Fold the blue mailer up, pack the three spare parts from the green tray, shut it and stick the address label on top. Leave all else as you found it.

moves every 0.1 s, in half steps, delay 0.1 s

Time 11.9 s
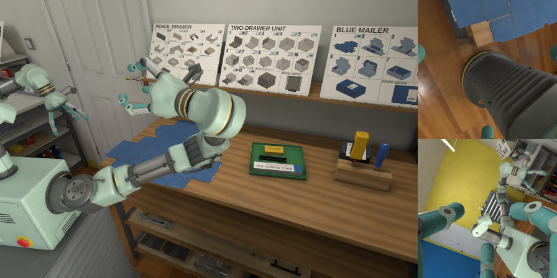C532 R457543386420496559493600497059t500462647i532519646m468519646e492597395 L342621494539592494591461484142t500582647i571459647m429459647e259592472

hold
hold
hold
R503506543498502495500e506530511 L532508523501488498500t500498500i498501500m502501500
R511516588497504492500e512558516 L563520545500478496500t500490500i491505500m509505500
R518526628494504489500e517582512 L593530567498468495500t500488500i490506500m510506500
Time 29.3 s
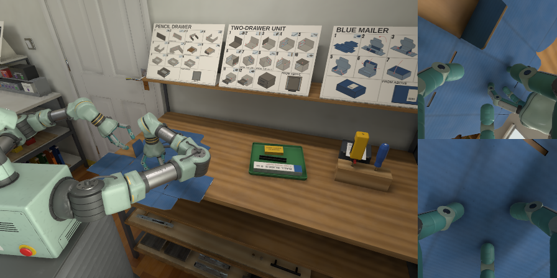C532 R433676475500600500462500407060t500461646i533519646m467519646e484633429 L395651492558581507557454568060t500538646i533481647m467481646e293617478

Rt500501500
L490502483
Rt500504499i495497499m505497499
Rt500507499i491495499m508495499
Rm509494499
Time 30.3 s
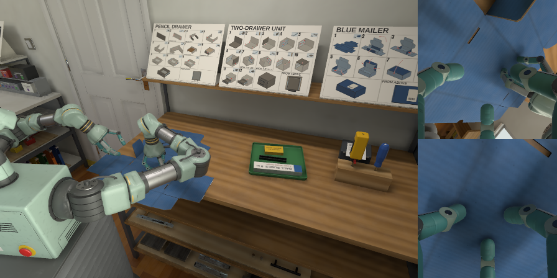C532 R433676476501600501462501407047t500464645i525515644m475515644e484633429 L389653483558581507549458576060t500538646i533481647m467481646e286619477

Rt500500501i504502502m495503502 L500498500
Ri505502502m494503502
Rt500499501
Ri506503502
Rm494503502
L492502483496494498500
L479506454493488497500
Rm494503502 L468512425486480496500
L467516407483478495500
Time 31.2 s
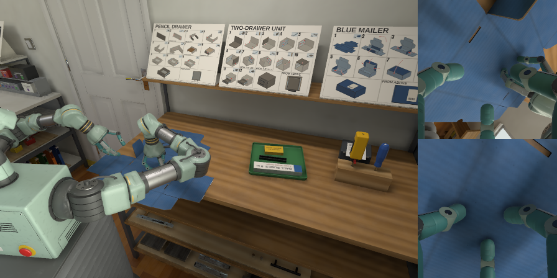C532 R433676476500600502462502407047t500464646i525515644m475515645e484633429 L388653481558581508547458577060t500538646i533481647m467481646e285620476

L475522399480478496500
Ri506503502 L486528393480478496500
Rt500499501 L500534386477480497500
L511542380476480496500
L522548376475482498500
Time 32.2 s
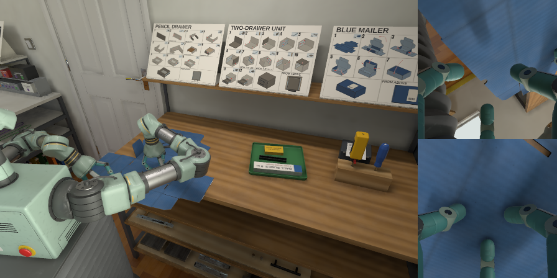C532 R433676475500600502462502407048t500464646i526515645m474515645e484633429 L388666441560580501524481595060t500538646i533481647m468481646e296634477

L500500496
hold
hold
L501520498502496501500
L501540498504492500500
L501550498507490499500
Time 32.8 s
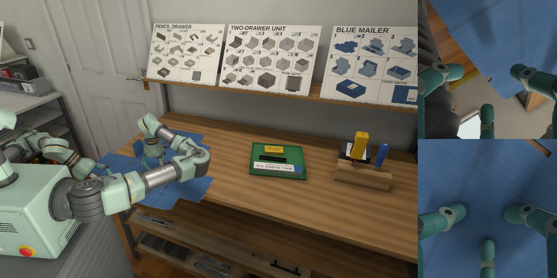C532 R433676476500600502462502407048t500464646i526515645m474515645e484633429 L389667439560580500523482596060t500538646i533481647m467481646e297635477

L501542503510488498500
L507524518514488498500
L513508534514488498500
L513486534509490500500
L510468526499494502500
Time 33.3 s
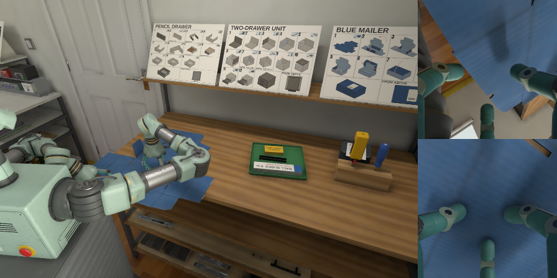C532 R433676475500600502462502407048t500464646i526515645m474515645e484633429 L390675441561579510516475596060t500538646i533481647m468481646e299639477

L507448523489496504500i499501500
L510436526482498505500
L514426539479500508500i497504499
L519424550476502509500i496507499
L526428564474502510500
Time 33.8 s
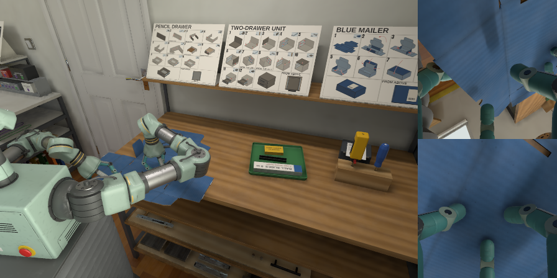C532 R433676475500600501462501407048t500464646i526515644m474515644e484633429 L392667446558581508513481597064t500538646i537475647m468481646e299634478

L530438575472502509500i494510499
L535454585472500509500i493511498
L536472592476500509500i492512498
L538492593484500506500i492512498
L536510592i492511498
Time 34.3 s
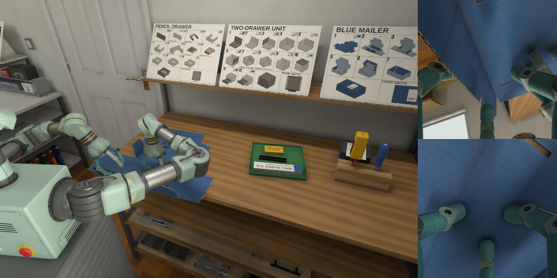C532 R433676476500600502462502407049t500464646i526515645m473515645e484633429 L397657459552585492514500599062t500538646i536478647m468481646e301628478

L534528583
L529540574i492509498
L522544558501500498500
L516542542
L511534529i497507499
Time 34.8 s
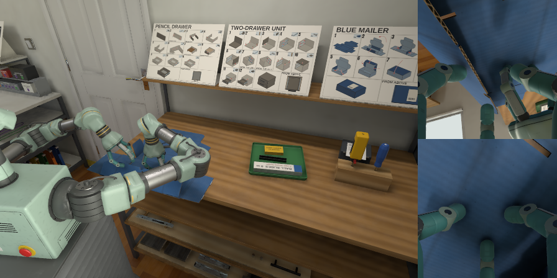C532 R433676476500600502462502407049t500464646i526515645m473515645e484633429 L403661474550586488515505599058t500538646i530482646m468481646e306629478

L511530520
Li500511501
Li502513502
Li503515502
L510514502i505516503
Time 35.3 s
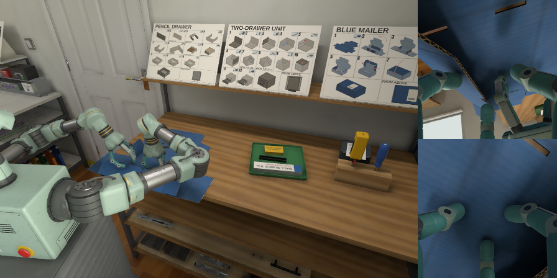C532 R433676475501600502462502408050t500463646i527515645m473515645e484633429 L403663477549586487515506599059t500538646i526473643m468481646e307630478

L501486478i506517503
L487456450i507517503
L472450429507498494500i507516503
L458456418509500495500i508514501
L446472419509500495500i506508500
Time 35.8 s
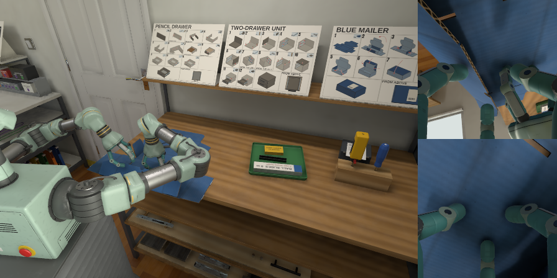C532 R433676476500600501462501407051t500464646i527516645m472516645e484633429 L402660472550586489514505599057t500538646i531487647m468481646e305628478

L443484431509502495500i506506499
L446492448506502496500i504502499
L449498462504506495500i503499499
L453500473504510495500i501496500
L452502479503514493500i500495500
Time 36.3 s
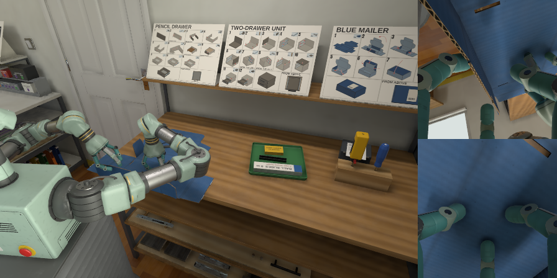C532 R433676476500600501462501407051t500464646i527516645m472516645e484633429 L392656460553585493515499599060t500538646i538494647m468481646e296627478

L453504483504518491500i497492500
L453506488502520490500i496492500
L452508490504524486500i495492500
L451510496505528485500
L450514500504530482500
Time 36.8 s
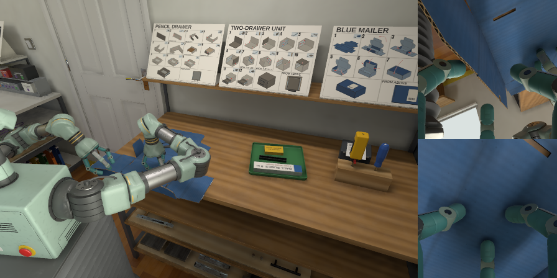C532 R433676476500600501462501407051t500464646i527516645m472516645e484633429 L384657457557582489526496597060t500538646i535484647m468481646e285631476

L450516504504534480500
L448520508503536477500
L451520511504536476500
L463516510503526479500
hold
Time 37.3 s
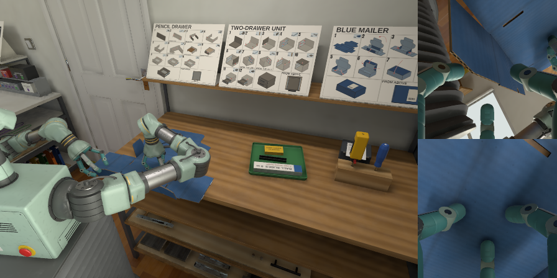C532 R433676476500600501462501407051t500464646i527516645m472516645e484633429 L374660458563574477545488588060t500538646i533481647m468481646e271640471

hold
hold
L500500500
hold
L500498504
L505492524501502503500
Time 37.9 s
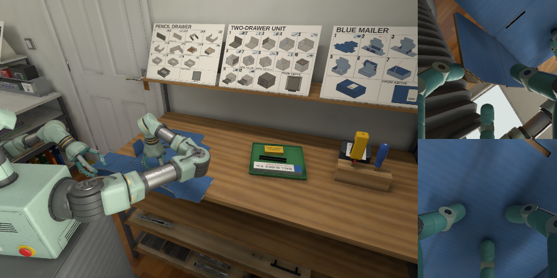C532 R433676476500600501462501407051t500463646i527516645m472516645e484633429 L372661458566570474550485585060t500538646i533481647m468481646e267643468

L512484547
L523478567
L536474577
L551474573
L565474561
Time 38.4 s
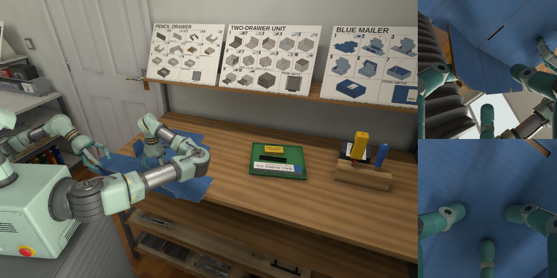C532 R433676476500600501462501407051t500463646i527516645m472516645e484633429 L375659468565571473551485585060t500538646i533480647m468481646e271640471

L576474540
L581476518i499502499
L584480493i498503499
L582484473
L576490452
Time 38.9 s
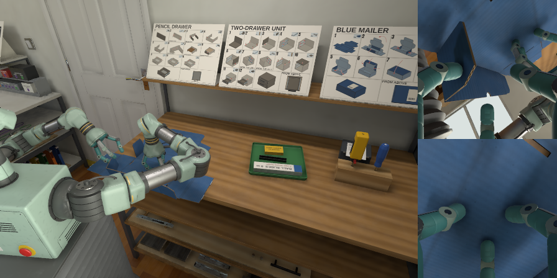C532 R433676476500600501462501407051t500463646i527516645m472516645e484633429 L390655474565571473551485585061t500538646i535480647m468481646e285636476

L565496437i497503499
L550504426i496502500
L537512422
L523520427
L515522437
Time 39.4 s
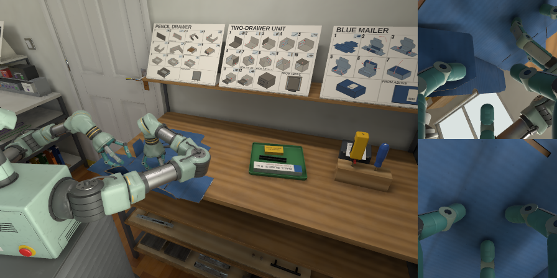C532 R433676476500600501462501407051t500463646i527516645m472516645e484633429 L400655462565571474551485585058t500538646i532483646m468481646e296636477

L508520453i499499500
L502512470i500498500
L500506485
L497498501i501497500
L489482541
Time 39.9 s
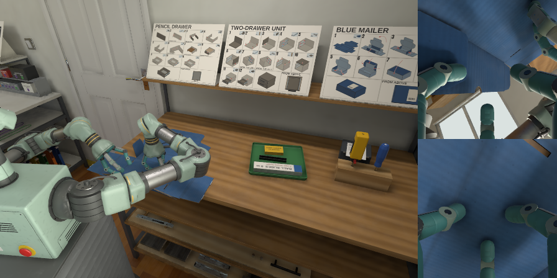C532 R433676476500600501462501407051t500463646i527516645m472516645e484633429 L402658455565571473551485585058t500538646i531483646m468481646e298639477

L476468579
L461466594
L448476584
L436488566i501500500
L429494552
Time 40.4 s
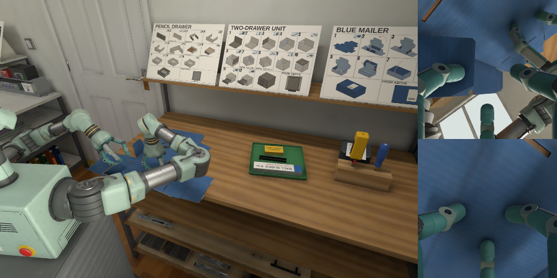C532 R433676476500600501462501407051t500463646i527516645m472516645e484633429 L396654468565571473551485585059t500538646i532480646m468481646e293635477

L423500547502502501500
L418504542505504502500
L413510543510508507500
L410516541517512512500
L405522541521516516500
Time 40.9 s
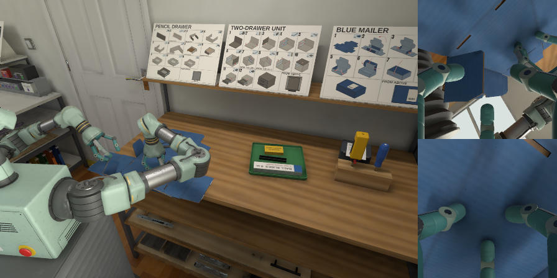C532 R433676476500600501462501407051t500463646i527516645m472516645e484633429 L381655477564573474553483583059t500538646i532481646m468481646e281634475

L406526539523520517500
L428520529518516514500
hold
hold
L496500500
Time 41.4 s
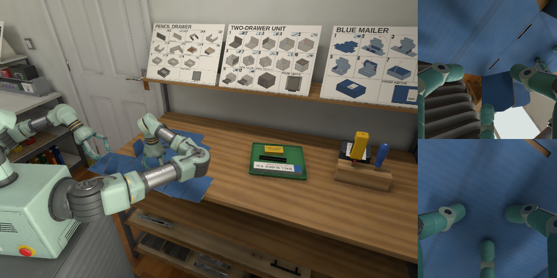C532 R433676476500600501462501407051t500463646i527516645m472516645e484633429 L367659484555581477562479575059t500538646i533481646m468481646e272629473

hold
hold
L465508500510508507500
L434518501518514514500
L411530502522520519500
L413540503520520520500
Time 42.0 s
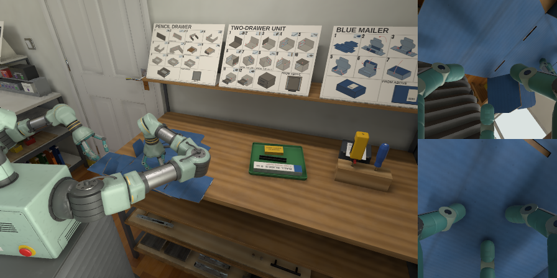C532 R433676476500600501462501407051t500464646i527516645m472516645e484633429 L363660484552583479565478573059t500538646i533481646m468481646e269628472

L432546501515516515500
L452554499510512511500
L477562497
L496564494
L520550489498502495500
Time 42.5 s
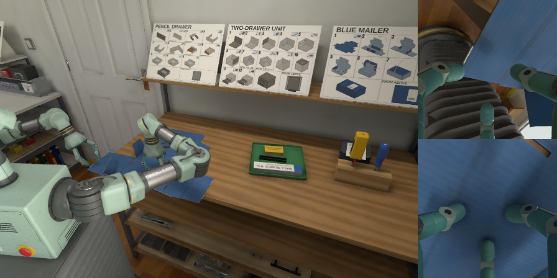C532 R433676475500600501462501407051t500463646i527516645m472516645e484633429 L350669484542589483574477563059t500538646i533481646m468481646e262627468

L538524484495500487500
L538482484494500484500
L530444487494500484500
L525408489
L529384489
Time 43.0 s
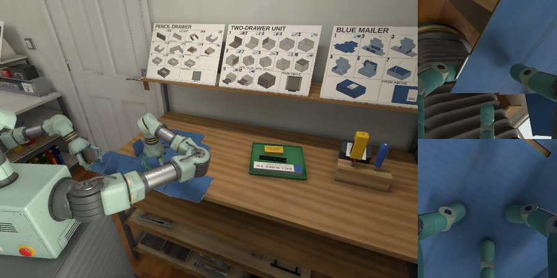C532 R433676476500600501462501407051t500463646i527516645m472516645e484633429 L355673482547586480573475563060t500538646i533480646m468481646e263632469

L543372482
L557370475i499501500
L574376467
L589388463i499502500
L604402456i498502500
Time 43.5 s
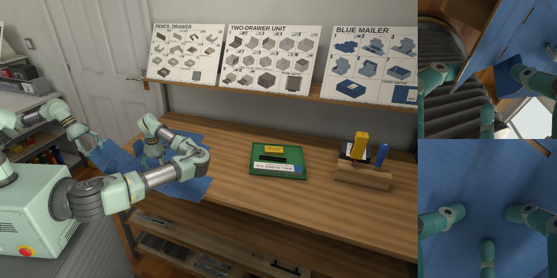C532 R433676476500600501462501407051t500463646i527516645m472516645e484633429 L363650479549585480572473564061t500538646i534480647m468481646e270620472

L615420452
L624440447i497502500
L629458445i497502500
L624480447
L608494454
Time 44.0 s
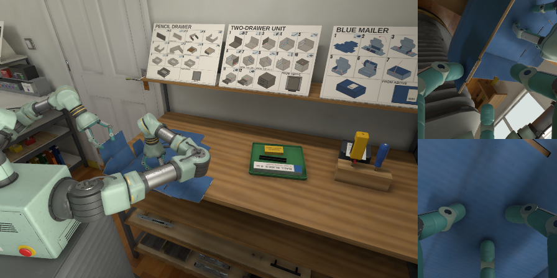C532 R433676476500600501462501407051t500463646i527516645m472516645e484633429 L385635470549585479573474563060t500538646i534481647m468481646e291610476

L575502468i498502499
L535500485
L479492508
L431482527
L402464540i499500500e413496494
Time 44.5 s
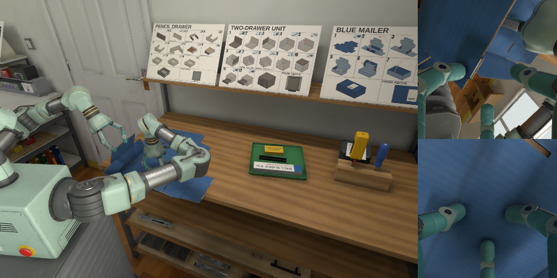C532 R433676476500600501462501407051t500463646i527516645m472516645e484633429 L398635464549585479573474563059t500538646i532482646m468481646e303608477

R498512495 L397452540501500503500
R498486495 L430458530504496515500
R499460497496502500500 L469476517507492529500
R504442500499500502500 L503496503508486541500i500499500
R514436502505496504500t500499500i503501500m498501500 L521506498511484544500i501499500
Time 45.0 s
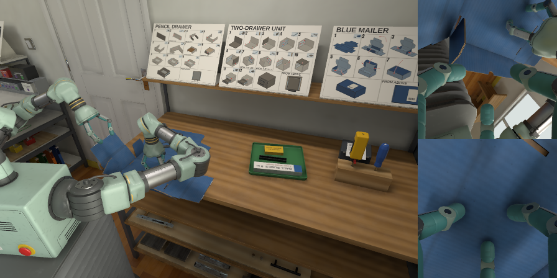C532 R433675475500600500462500407056t500463647i530518646m470518646e484632429 L383629471545587482573476564058t500538646i532482646m468481646e292603475

R530444502509488509500i502501500 L525514493511482544500
R544452504515484511500 L527522494513482541500
R560458507520478513500 L531528494512480538500
R572464510524474515500 L534534493511480533500
R582470508528470517500 L534536491509480530500
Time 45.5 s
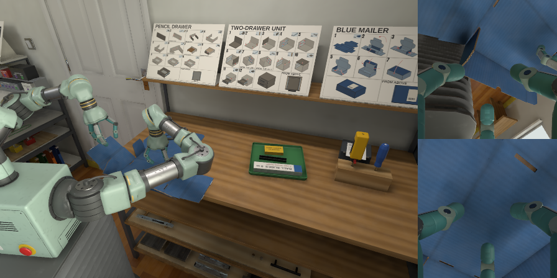C532 R439665476495600506468504405059t500462647i533519646m468519646e488627424 L387632471520598492570492571059t500538646i532481646m468481646e307590472

R587476506530468516500 L534540491508478526500
R586480503532468516500 L537544490506478520500
R585486500531468514500 L537546490506478516500
R584494498531470514500 L540548489506478511500
R583500495529470513500 L540552489503476508500
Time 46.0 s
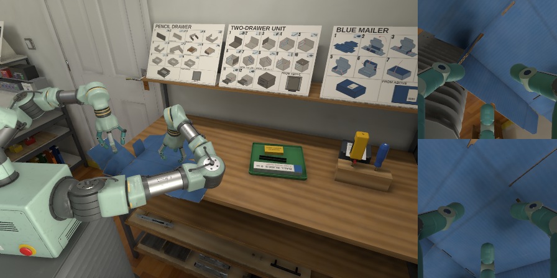C532 R455661478482596522487520403059t500462647i533519646m468519646e496628407 L394640470504600498560499580059t500538646i532481646m468481646e321588469

R583508491531470514500 L542558488502476505500
R584516487531470514500 L546568485501476503500
R588526484533470515500 L549578482502476501500
R585528485532472512500 L549584482501476498500
R565522487525480509500 L537564486501480498500
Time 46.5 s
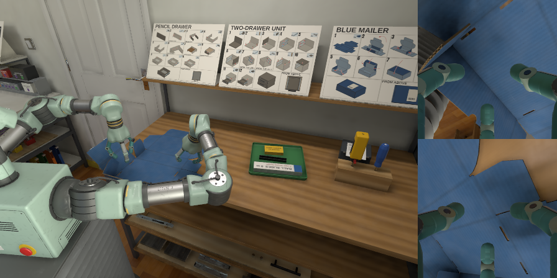C532 R471663477467588535504539408059t500462647i533519646m468519646e501628389 L403652468500600500546500589059t500538646i532481646m468481646e332595469

L522538490
hold
hold
L498498499500500500500
L498498499
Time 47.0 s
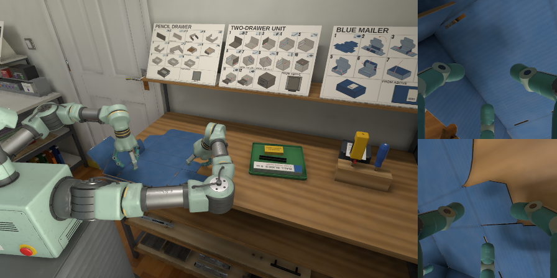C532 R479666476461582541510549413059t500462647i533519646m468519646e502627381 L408660466500600500538500592059t500538646i532481646m468481646e337601469

hold
R498500499 L498504499
R496508498 L501540503503500497500
R496518500 L503580508508500497500
R494526499 L503594508508500497500
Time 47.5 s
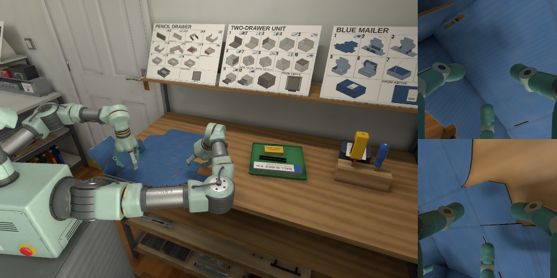C532 R479666476461582541510549413059t500462647i533519646m468519646e502627381 L408661466500600501539499592059t500538646i532481646m468481646e337601469

R493528501 L502580505511500496500
R494520499 L501550498516500494500e497540507
L498526495522500490500
L496510494519500491500
R496498498
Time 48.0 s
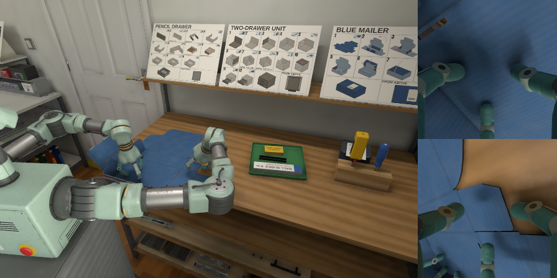C532 R478671476461582541510548413059t500462647i533519646m468519646e502627381 L409675468503600509538491592059t500538646i533481646m468481646e337610471

R487498505
R475498511
R463498514 L498502499m499500501
R461496514 L498502499500500500500
R469494510 L497506501492500503500
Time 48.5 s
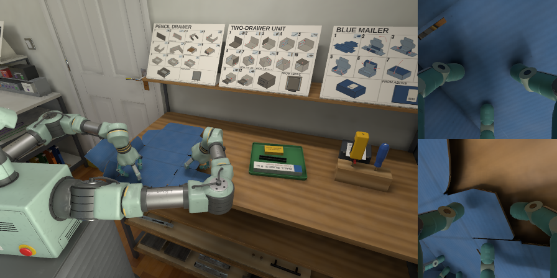C532 R476671477461582541510548413059t500462647i533519646m468519646e502628383 L408676467506599514538485591059t500538646i533481646m468481646e336611471

R482490505 L499508502482500507500i501500501
R488484503499500497500 L500512504473500512500
R488478503498502495500 L500514504470500513500m498499501
R480462506 L499516502478500510500i501499501
R469446510
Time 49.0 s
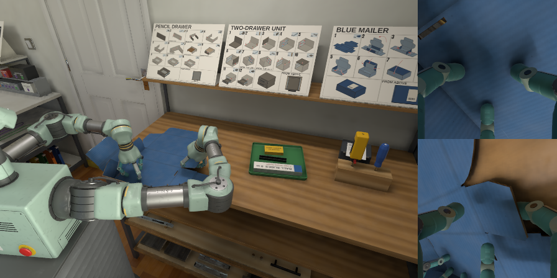C532 R472670479462583541510548413060t500462647i534519647m468519646e501629385 L409676468501600503538497592059t500538646i533481646m468481646e338612471

R455436517
R440436522501500498500i498499500 Lt500501501
R426448529
R416462533 Lm497499501
R410482535i497498500
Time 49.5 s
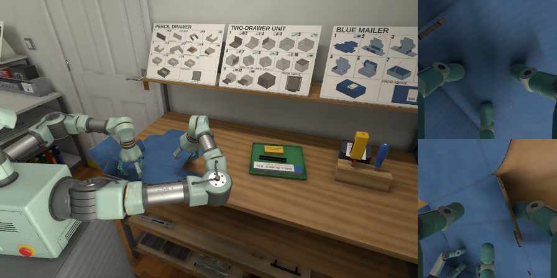C532 R464660482463583541511548413061t500462647i534520647m468519646e500629392 L409676468500600499538501592059t500537646i533481646m468481646e339612470

R408500536
R413522534 Lt500501501
R418540532 Lt500501502
R434552526i498498499
R448556519 Lt500502502
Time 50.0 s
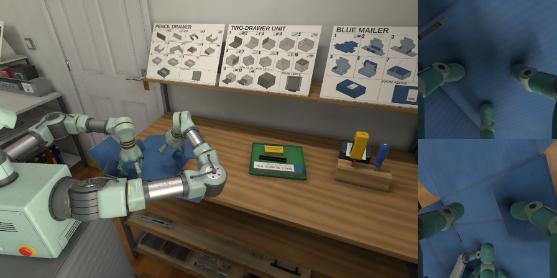C532 R447660489464584541511548413060t500462647i533519647m468519646e497633405 L409676468500600499538501592059t500537646i533481646m468481646e339612470

R467550511 Li502500501m496500501
R480540506 L497516497495500502500
R488524501
R496506500i500501500 Lt500503501
R511464494 Li502500501
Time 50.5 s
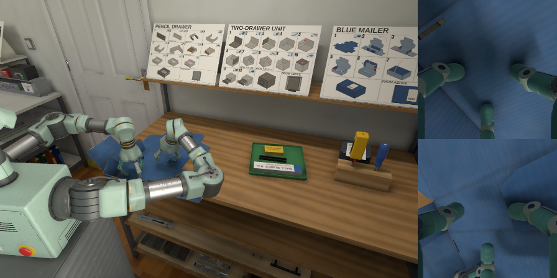C532 R440669492463584541511548413058t500462647i531517646m468519646e495638408 L409676468500600499538501592059t500537647i533481647m467481647e339612470

R529426489i501502501
R547404482i502502501
R559408476i502502501
R565424472i501501500 Lt500504501
R566440470
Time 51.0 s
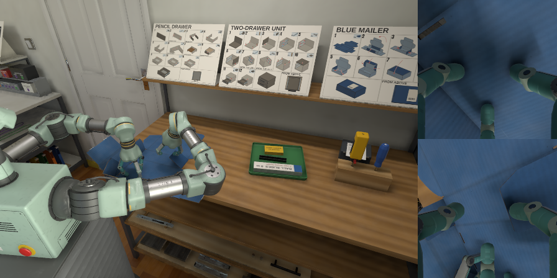C532 R446658490464584541511548413059t500462647i532519647m468519646e496633406 L409676468500600499538501592059t500537647i533481647m467481647e339612470

R564454463499500502500
R562466453497502503500 Lm498499501
R557474435494502508500 Lt500504501
R552478418493504512500
R546482400491506516500 Lm498499500
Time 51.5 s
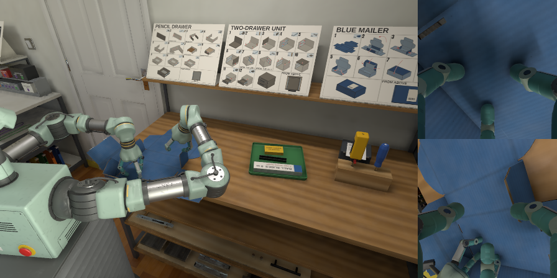C532 R458650482462583540510547412059t500462647i533519646m468519646e500628397 L409676468500600499538501592060t500537646i533481647m467481647e339612470

R539484386489508519500
R532488378487508520500
R524488375486510522500 Lt500505501
R515492378483508523500
R506494382483510523500 Li503499501
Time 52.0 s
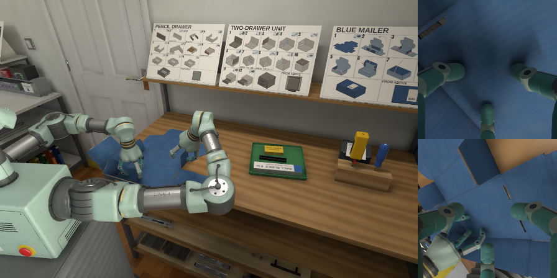C532 R466647461454581537500542409060t500462647i533519646m468519646e502621373 L409676468499600499538501592060t500538646i533481647m466481647e339612470

R497500387481510524500 L497516497t500505502
R490504389480512526500 Lm499499501
R484514388477512527500e471462402
R479522390475514526500e469470407
R477528398476512524500 Li503499500
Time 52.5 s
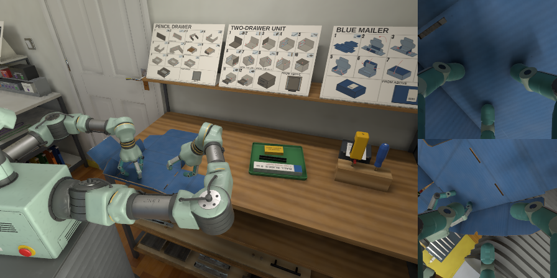C532 R465647439444577531487529405060t500462647i533519646m468519646e498610351 L409676468500600499538501592060t500538647i533481647m466481647e339612470

R475534413480510522500 Lm500499500
R466544434486508516500
R453554457493506510500
R434566482497504507500
R422572498
